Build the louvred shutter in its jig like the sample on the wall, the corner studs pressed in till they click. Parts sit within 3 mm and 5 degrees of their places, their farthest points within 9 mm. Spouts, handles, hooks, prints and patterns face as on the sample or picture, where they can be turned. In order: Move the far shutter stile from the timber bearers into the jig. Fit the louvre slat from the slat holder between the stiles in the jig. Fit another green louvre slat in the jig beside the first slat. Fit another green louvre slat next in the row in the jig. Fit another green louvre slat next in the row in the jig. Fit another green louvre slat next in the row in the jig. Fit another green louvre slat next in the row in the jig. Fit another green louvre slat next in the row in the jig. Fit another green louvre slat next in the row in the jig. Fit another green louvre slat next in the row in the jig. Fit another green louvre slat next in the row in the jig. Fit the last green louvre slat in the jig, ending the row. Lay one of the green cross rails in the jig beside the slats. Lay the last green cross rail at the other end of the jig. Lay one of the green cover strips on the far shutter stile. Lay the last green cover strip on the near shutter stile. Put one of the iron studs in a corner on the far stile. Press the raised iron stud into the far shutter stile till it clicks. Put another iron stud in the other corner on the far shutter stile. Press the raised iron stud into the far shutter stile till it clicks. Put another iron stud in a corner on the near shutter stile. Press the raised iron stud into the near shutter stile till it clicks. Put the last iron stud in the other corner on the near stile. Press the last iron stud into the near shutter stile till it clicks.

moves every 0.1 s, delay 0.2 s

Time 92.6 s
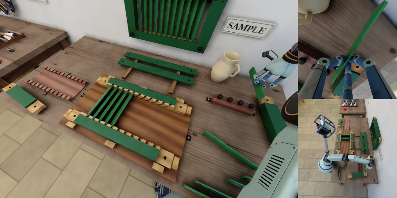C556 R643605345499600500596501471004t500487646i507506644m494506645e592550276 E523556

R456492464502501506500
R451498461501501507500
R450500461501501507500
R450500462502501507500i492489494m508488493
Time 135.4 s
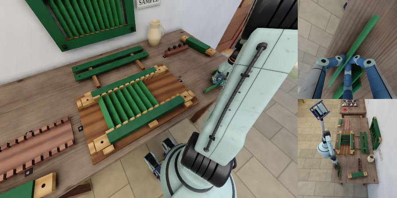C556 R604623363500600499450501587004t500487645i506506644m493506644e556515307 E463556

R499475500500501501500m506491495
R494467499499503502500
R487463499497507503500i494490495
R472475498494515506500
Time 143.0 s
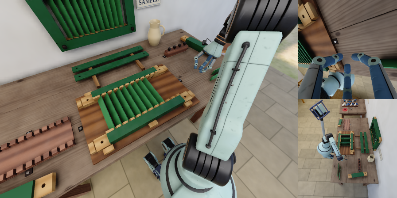C556 R578608379466592482589526464026t500479646i518511646m482510646e558523319 E463556

R557498525502521487500
R553498523503520488500
R549499521503519489500
R542500519503516490500
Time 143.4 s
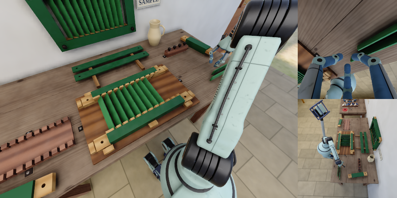C556 R604607390481598491577509437026t500479646i518511646m482510646e568531324 E463556

R537500517503514491500
R529503513503511493500
R522506510502509495500
R515507507502506497500
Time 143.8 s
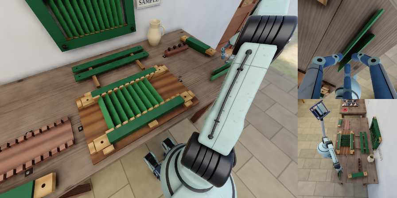C556 R623607398494600497559502419026t500479646i518511646m482510646e576539329 E463556

R507508504
R502506501501501499500
hold
hold
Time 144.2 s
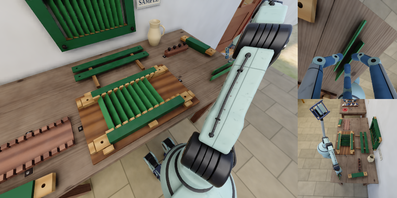C556 R631610401498600500551501414026t500479646i518511646m482510646e580544331 E463556

hold
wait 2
R500505500
R500510500499500500500
R500515500
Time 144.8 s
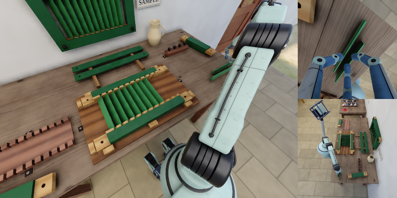C556 R631610401499600501551501414026t500479646i518511646m482510646e580543330 E463556

R500519500
R500519500500499500500
R500517500
R500513500
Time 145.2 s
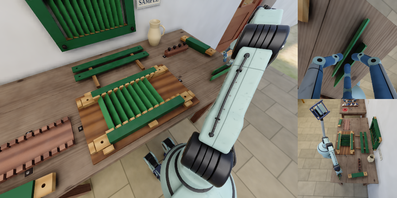C556 R631617401499600500551500414026t500479646i518511646m482510646e580545331 E463556

R500508501
R500504500
hold
R500500500
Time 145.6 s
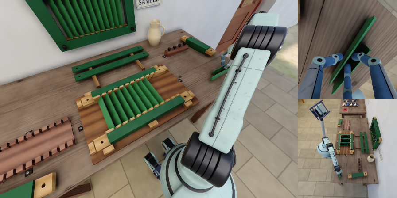C556 R631622401499600500552500414026t500479646i518511646m482510646e580546332 E463556

hold
Rt500505500i496497500m504497500
Rt500503500i499499500m501499500
Rt500505498i494496497m506496497
Rt500504500i496498500m504498500
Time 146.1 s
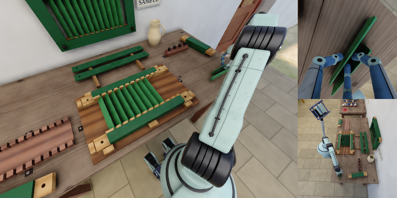C556 R631623401499600500552500414024t500480646i517510646m483510646e580546332 E463556

Rt500503501i498498501m502499501
Ri499499502m501499502
Rt500499501i497498501m503498501
Rt500504498i495497497m505497497
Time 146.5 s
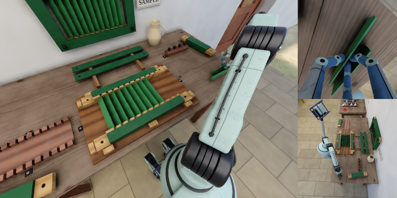C556 R631623401499600500552500414014t500485646i513508646m487507646e580546332 E463556

Rt500509495i490494493m510494493
Rt500513493i486492490m514492490
R500499500
R500495500
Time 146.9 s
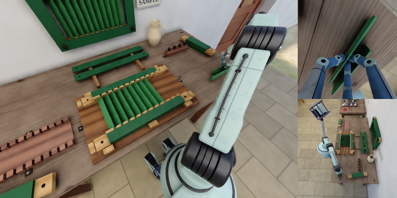C556 R631623401499600500552500414007t500486646i509506645m491506645e580546332 E463556

R500490500m509493494
R499483499
R496477498500498501500
R482478493498492504500
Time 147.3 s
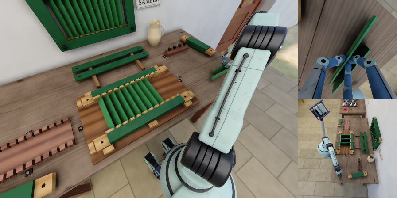C556 R631621401499600500552500414004t500487645i506506643m494506643e580546332 E463556

R467484488496486507500
R454490483495480510500
R447496480495476512500
R444498479496475514500
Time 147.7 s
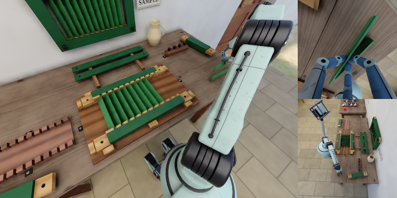C556 R623612398494600497561501421004t500487645i506506643m494506643e576540330 E463556

R443498479497475515500
R443498478497475515500
R443498478498476516500
R443498478499476517500
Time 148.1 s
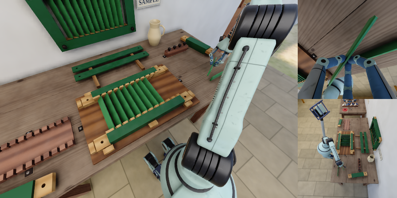C556 R598610389478597486584512448004t500487645i506506643m494506643e567532326 E463556

R443498478501476518500
R442498479502477519500
R442498479502478519500
R444499479503479520500
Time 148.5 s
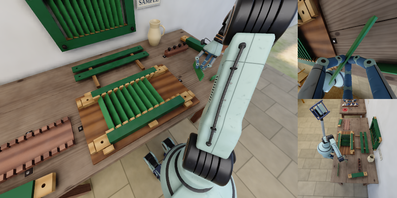C556 R573609380462589475592533481004t500487645i506506643m494506643e558526322 E463556

R445499479504480520500
R449499481504483519500
R455499483504485517500
R461501485504488515500
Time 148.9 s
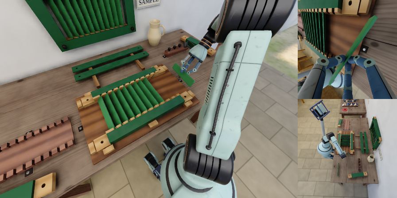C556 R548608370448578465580559512004t500487645i506506643m494506643e550522319 E463556

R468503487504491512500
R475505489502494508500
R482507491501496504500
R489507494501498502500
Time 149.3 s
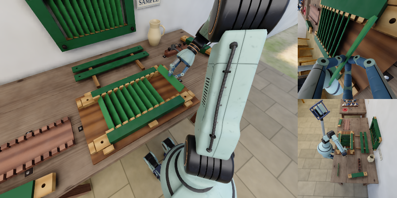C556 R530608364439568460562573529004t500487645i506506643m494506643e545521317 E463556

R494505496
hold
hold
R500500500
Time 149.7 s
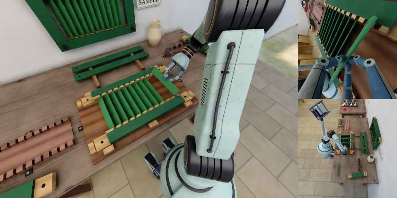C556 R524611361438566458558575533004t500487645i506506643m494506643e543521317 E463556

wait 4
R498502498499500501500
R497504496
R496505496499500501500
R496505498
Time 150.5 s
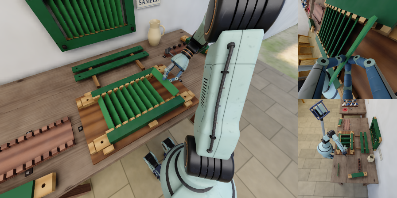C556 R524611360437565458557575532004t500487645i506506643m494506643e543521317 E463556

R496504500
R496503501501500500500
R497503499502501501500
R498503497502503502500
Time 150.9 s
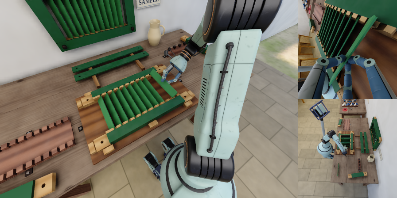C556 R522613359437565458557576532004t500487645i506506643m494506643e542521318 E463556

R497504496502503501500
R496506495
R493508494
R491510495
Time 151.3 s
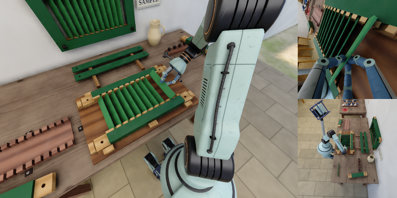C556 R520615358435565461557576532004t500487645i506506643m494506643e542520317 E463556

R491510495
R492510495
R493508495
R495506497
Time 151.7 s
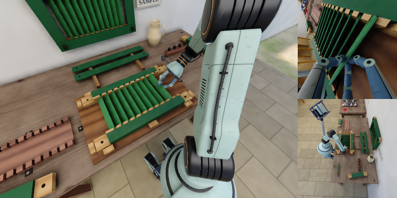C556 R517619356435565461557576532004t500487645i506506643m494506643e541520317 E463556

hold
hold
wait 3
Rt500506497i495496497m505496497
R500500500500500501500t500499500i499500500m501500500
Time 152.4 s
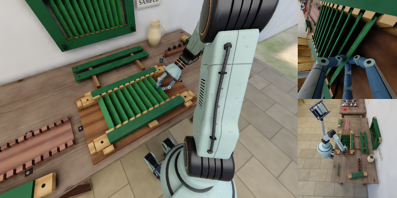C556 R515621355435565461557576532004t500487645i506506643m494506643e540521317 E463556

Rt500498500i502501500m498501500
Rt500496500i504502500m496502500
Rt500492500i509504501m491504501
Rt500492500i511505502m490504502
